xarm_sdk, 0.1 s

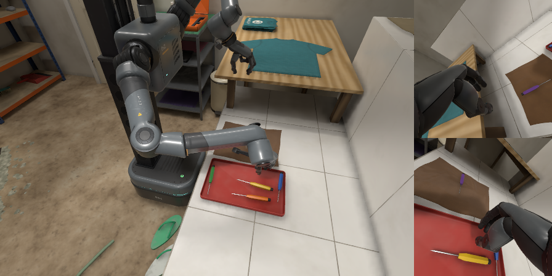R 583 -265 62, 0 -1 -100, 34 94 -1, 19, tips 17 29 123, 25 64 125, 6 65 125, -13 41 67. L 428 76 300, 0 9 -100, -98 -20 -2, 42, tips 17 -18 124, 26 -76 125, 6 -76 124, -13 -40 67. Base. Camera 539 -857 770, -21 69 -69, 96 27 -2
right.set_servo_cartesian([583.0, -265.4, 61.5, -179.5, 0.1, 160.1])
right.set_gripper_position(166)
right.move_thumb(16.8, 29.2, 123.3)
right.move_index(25.1, 64.5, 124.8)
right.move_middle(5.6, 64.5, 124.6)
right.move_ring(-13.1, 40.5, 66.5)
left.set_servo_cartesian([427.7, 76.3, 299.8, -178.9, 5.2, -78.6])
left.set_gripper_position(369)
left.move_thumb(16.6, -17.7, 123.8)
left.move_index(26.2, -75.9, 124.6)
left.move_middle(5.6, -75.7, 124.3)
left.move_ring(-13.1, -40.1, 67.0)
base.move(0.0, 0.0, 0.0)

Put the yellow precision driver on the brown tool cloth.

right.set_servo_cartesian([595.8, -302.7, 55.3, -180.0, 0.4, 171.1])
right.move_thumb(16.8, 28.7, 123.4)
right.move_index(24.8, 64.9, 124.8)
right.move_middle(5.6, 64.2, 124.9)
right.move_ring(-13.3, 40.7, 66.5)
left.set_servo_cartesian([427.7, 76.3, 299.7, -179.0, 5.2, -78.6])
left.set_gripper_position(370)
left.move_thumb(16.5, -17.8, 123.9)
left.move_index(26.1, -76.4, 124.7)
left.move_middle(5.6, -76.8, 124.5)
left.move_ring(-13.1, -40.1, 67.2)
